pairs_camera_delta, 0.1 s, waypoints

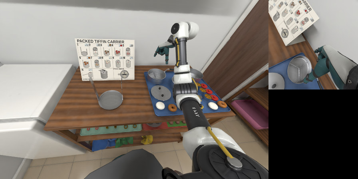R 190 -222 645, -6 68 73, -58 -62 53, 72, tips 15 -12 123, 15 106 124, 6 44 74, -10 41 66, -21 39 60. Base. Head -25 40. Camera 507, 6 -68 -74

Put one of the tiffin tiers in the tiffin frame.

position x=-1 y=+16 z=+17 rotation rx=+0.4 ry=+0.3 rz=-0.3 grip=-17 thumb thumb_x=+0 thumb_y=+12 thumb_z=+1 index index_x=+0 index_y=-12 index_z=+1 middle middle_x=+0 middle_y=+0 middle_z=+1 ring ring_x=+0 ring_y=+0 ring_z=+0 little little_x=+1 little_y=+0 little_z=+0 | head pan=-0.6 tilt=+0.2
